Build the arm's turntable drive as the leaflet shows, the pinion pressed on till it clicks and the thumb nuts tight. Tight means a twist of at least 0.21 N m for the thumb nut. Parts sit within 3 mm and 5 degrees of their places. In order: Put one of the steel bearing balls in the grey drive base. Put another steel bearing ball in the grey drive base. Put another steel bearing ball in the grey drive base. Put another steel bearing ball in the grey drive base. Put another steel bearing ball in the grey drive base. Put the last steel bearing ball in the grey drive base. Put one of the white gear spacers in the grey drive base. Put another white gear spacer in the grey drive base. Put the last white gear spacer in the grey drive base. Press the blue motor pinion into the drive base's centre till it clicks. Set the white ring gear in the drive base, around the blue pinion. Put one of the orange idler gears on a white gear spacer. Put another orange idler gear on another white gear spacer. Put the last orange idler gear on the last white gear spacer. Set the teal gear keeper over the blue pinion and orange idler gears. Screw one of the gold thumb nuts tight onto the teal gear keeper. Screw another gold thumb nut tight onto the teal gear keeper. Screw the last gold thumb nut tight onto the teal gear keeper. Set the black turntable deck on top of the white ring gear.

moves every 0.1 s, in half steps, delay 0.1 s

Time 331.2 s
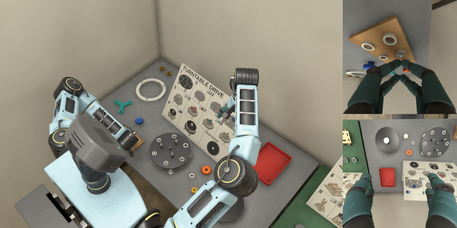C552 R551732419500600500429500571112t519434631i519566631m481566631r481434631e535691346 L432813465474574563408500461000t518510631i519495631m481493632r481507632e390733463

L498482499
L500482497502500501500r500504500
hold
L501498498
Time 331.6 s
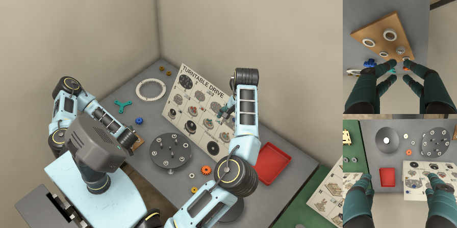C552 R551732419500600500429500571112t519434631i519566631m481566631r481434631e535691346 L432811465474573563408500461013t518515631i519486631m481486631r481515631e389733463

L501504498
hold
hold
L498500499
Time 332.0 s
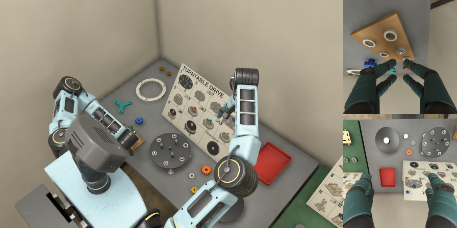C552 R551732419500600500429500571112t519434631i519566631m481566631r481434631e535691346 L432811465474573563408500461013t518515631i519485631m481485631r481515631e389733463

hold
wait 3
L500506497
L498514499
L497524498
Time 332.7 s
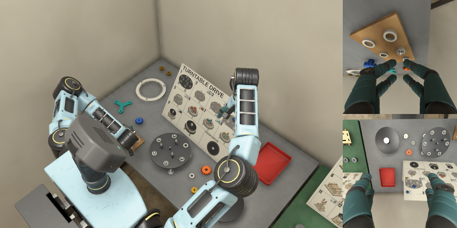C552 R551732419500600500429500571112t519434631i519566631m481566631r481434631e535691346 L432812465474573563408500461013t518515631i519485631m481485631r481515631e389733463

L497530498
L498530496
L500522497
hold
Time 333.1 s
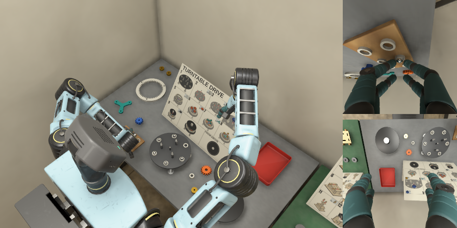C552 R551732419500600500429500571112t519434631i519566631m481566631r481434631e535691346 L432817465473573563408500461014t518515631i519485631m481485631r481515631e391736463

L500504497
Lt501500500
hold
Li500499501
hold
Lm500504500r500495500
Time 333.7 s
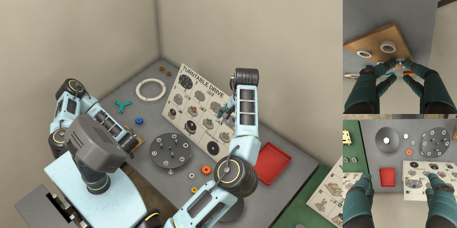C552 R551732419500600500429500571112t519434631i519566631m481566631r481434631e535691346 L432817465474573563408500461014t518515631i519486631m481485631r481515631e391736463

Li500499500
Lm500504500
Lm500505500r500495500
Lr500495500
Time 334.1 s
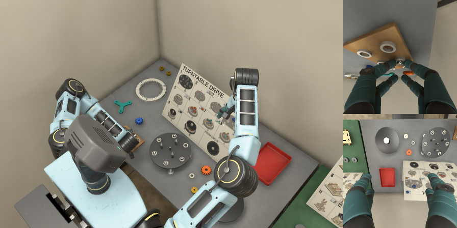C552 R551732419500600500429500571112t519434631i519566631m481566631r481434631e535691346 L432817465474573563408500461014t518515631i519485631m481489631r481510631e391736463

Lm500505500r500495500
Lm500503500r500498500
Lt500497499i500504499m500504498r500496498
Lt500496499i500506498m500505497r500495497
Lt500495498m500506497r500494497
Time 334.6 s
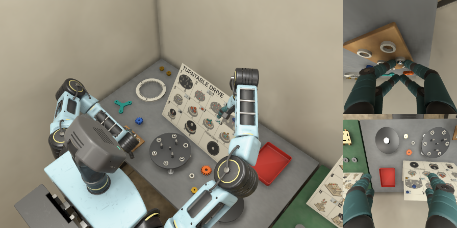C552 R551732419500600500429500571112t519434631i519566631m481566631r481434631e535691346 L432817465474573563408500461014t518515631i519485630m481493631r481507631e391736463

hold
Lt501496499m500505498
hold
hold
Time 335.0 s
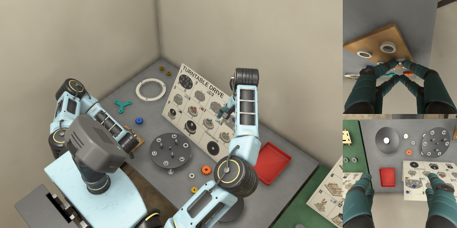C552 R551732419500600500429500571112t519434631i519566631m481566631r481434631e535691346 L432817465474573563408500461011t518513630i519487630m481493630r481506630e391736463

hold
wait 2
L498500499
hold
hold
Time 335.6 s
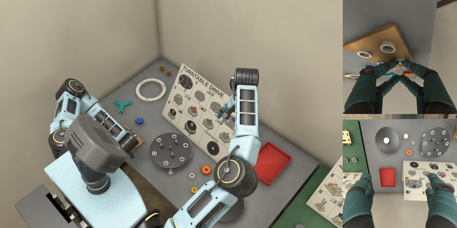C552 R551732419500600500429500571112t519434631i519566631m481566631r481434631e535691346 L432817465474573563408500462010t518513630i519487630m481493630r481506630e391736463

L500498497
L500496497
L501492498
L500486500t500497499
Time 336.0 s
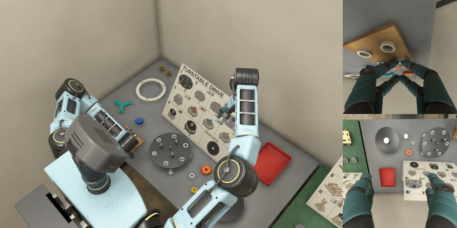C552 R551732419500600500429500571112t519434631i519566631m481566631r481434631e535691346 L432817465474573563408500462010t519513630i519487630m481493630r481506630e391736463

L498482499t500498500i500503500m500503499r500496499
L500480497
L500482497i501504499
L501488498500498500500t500497499m500505498
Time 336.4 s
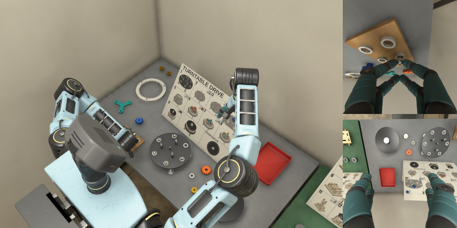C552 R551732419500600500429500571112t519434631i519566631m481566631r481434631e535691345 L432814465474573563408500462010t519513631i519487631m481493631r481506631e390734463

Le503492502
hold
hold
Li501505498r500495498
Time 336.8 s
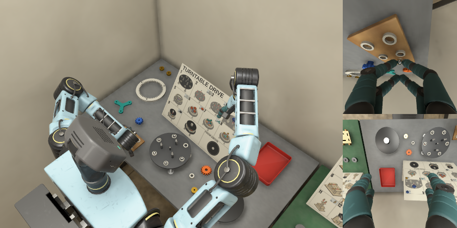C552 R551732419500600500429500571112t519434631i519566631m481566631r481434631e536691345 L432813465473573562408500461010t519513631i519487631m481493631r481506631e390733463

Li501505498
L500494497i501505499
L500486497i501504499
L502476497498502499500i501504499
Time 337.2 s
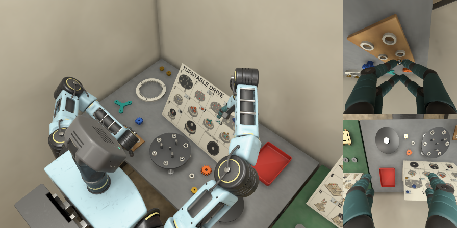C552 R551732419500600500429500571112t519434631i519566631m481566631r481434631e536691345 L432813465473573562408500461010t519513631i519487631m481493631r481506631e390733463

L510468497495504496500i502505498
L525466494492506497500i502505498
L543468491491508495500i502505498
L561466487488512496500i502504498
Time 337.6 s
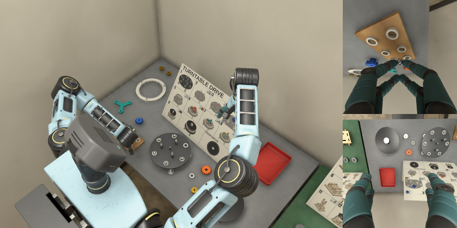C552 R551732419500600500429500571112t519434631i519566631m481566631r481434631e536691345 L433809465475575561407500463010t519513631i519487631m481493631r481506631e388731463

L575462485488514496500i502504498
L582458483488514496500i502504499e550476511
L588456482488516496500i502504499
L588454482490516497500i502504499
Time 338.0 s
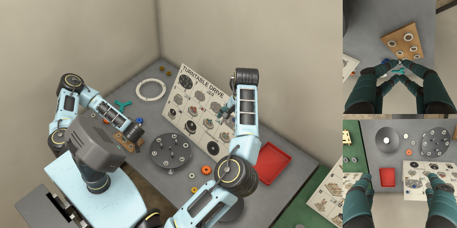C552 R551732419500600500429500571112t519434631i519566631m481566631r481434631e536691345 L445803462481580557405500469010t519513631i519487630m481493631r481506631e394729464

L588454482490516497500i502505498
L589454481492516497500i502505498
L589456481494516498500i502505498
L590458482497516498500i502504499
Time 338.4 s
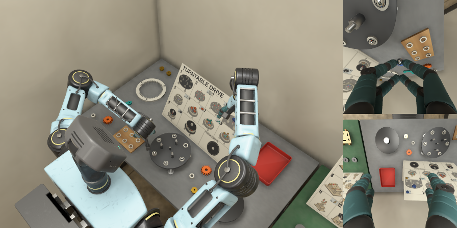C552 R551732419500600500429500571112t519434631i519566631m481566631r481434631e536691345 L460795459488583554402499478010t519513631i519487631m481493631r481506631e404725465

L590460482498518499500i503504499e573480491
L594468480501518498500i503504499e578484488
L594476480506518499500i503505498e582488483
L594492477510516500500i503505498e590498476
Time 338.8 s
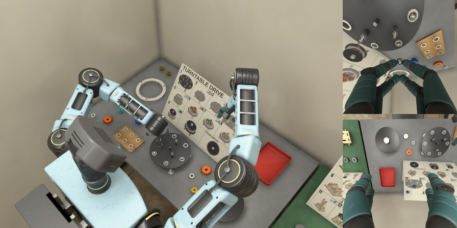C552 R551732419500600500429500571112t519434631i519566631m481566631r481434631e536691345 L476789456493584553401499488010t519513631i519487631m481493631r481506631e416722463

L593504479513516500500i503505498e593502469
L590518479518516499500i503504498e591512465
L586530481521516499500i503504498
L575540482521516499500i503504499
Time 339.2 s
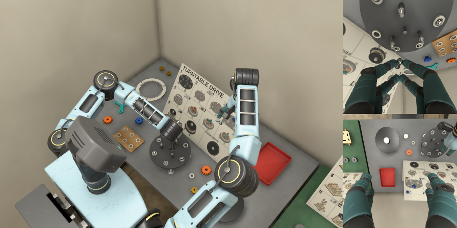C552 R551732419500600500429500571112t519434631i519566631m481566631r481434631e535691345 L492789452497580559400499497010t519513631i519487631m481493631r481506631e432722458

L562544485517514498500i503505499
L543550488511514499500i503505499
L526550493507512498500i503505498
L511548496i503505498
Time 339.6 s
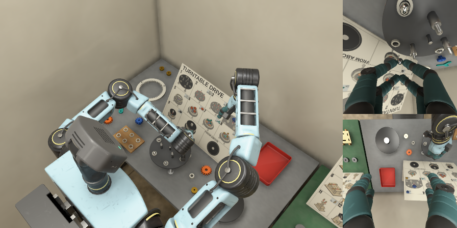C552 R551732419500600500429500571112t519434631i519566631m481566631r481434631e535691345 L504796450502574567400499504010t519513631i519487631m481493631r481506631e443727452

L503540500i503505498
L500530500i503504498
L498522499i503504498
L498516499i503504498
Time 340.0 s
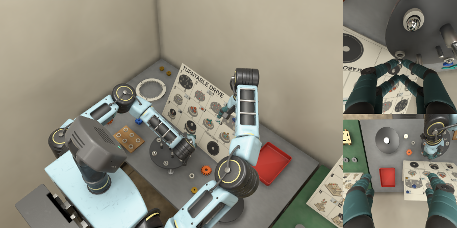C552 R551732419500600500429500571112t519434631i519566631m481566631r481434631e535691345 L506803449505573568400500508010t519513631i519487631m481493631r481506631e445731450

L498510499498502499500i503504499
Li503504499
Li503505499
Li503505498
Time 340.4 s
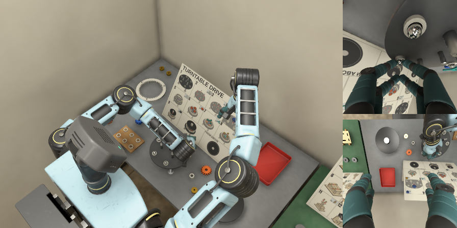C552 R551732419500600500429500571112t519434631i519566631m481566631r481434631e536691345 L506805449506573568400500509010t519513631i519487631m481493631r481506631e445732450

Li503505498
Li503505498
Li503504498
Lt500499499i501502499m500502499r500498499
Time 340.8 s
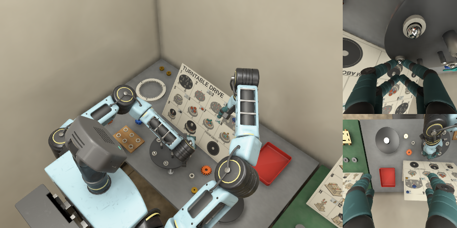C552 R551732419500600500429500571112t519434631i519566631m481566631r481434631e536691345 L506805449506573568400500509009t519513631i519487631m481493631r481506631e445732450

Lt500501500i500501500m500499500r500499500
Lt500502500i500498500m500498500r500502500
L498500499t500503500i500497500m500497500r500503500
Lr500503500
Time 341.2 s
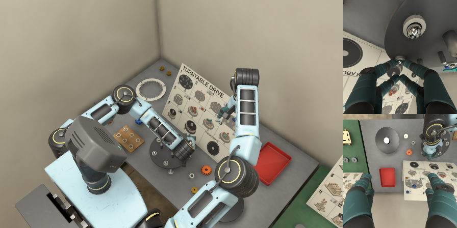C552 R551732419500600500429500571112t519434631i519566631m481566631r481434631e535691345 L506805449506573568400500509012t519514631i519486631m481492631r481507631e445732450

Li500501500
hold
L498496499
L498490499
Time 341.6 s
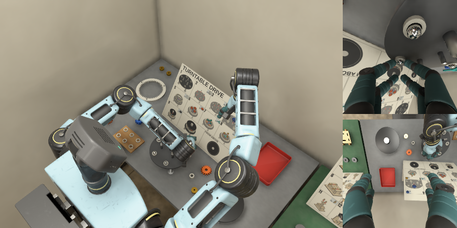C552 R551732419500600500429500571112t519434631i519566631m481566631r481434631e535691345 L506805449506573568400500509015t519516631i519485631m481490631r481509631e445732450

L497478500m500497500r500503500
L493460502499496502500t500499500m500496500r500505500e496476505
L483440505496490499500i500499500m500496500r500505500e485464513
L463432514490484500500
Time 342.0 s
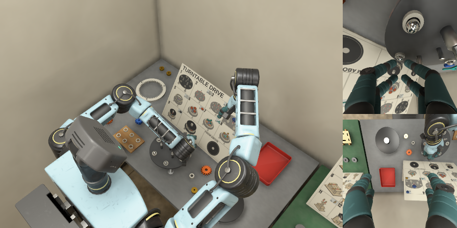C552 R551732419500600500429500571112t519434631i519566631m481566631r481434631e536691345 L506802449506574567400500508014t519516631i519486631m481488631r481512631e444731451

L435440528483480499500
L408460542480476500500
L388480552482474501500
L377494556484474500500e387490541
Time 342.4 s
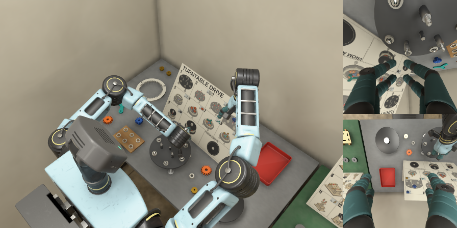C552 R551732419499600500429500571112t519434631i519566631m481566631r481434631e536691345 L497793453499579561400501498014t519515630i519485631m481485631r481515631e435725457

L373500555487472500500e383492533
L371504554491472498500e380498523
L371504554494472501500e382498514
L368506554494472501500
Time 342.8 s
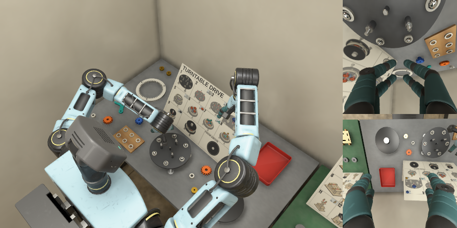C552 R551732419500600500429500571112t519434631i519566631m481566631r481434631e535691345 L476792463491584554401501483014t519515631i519485631m481485631r481515631e415723464

L370506556494472501500
L370510556496472499500
L370512556494472498500
L371516554491472498500
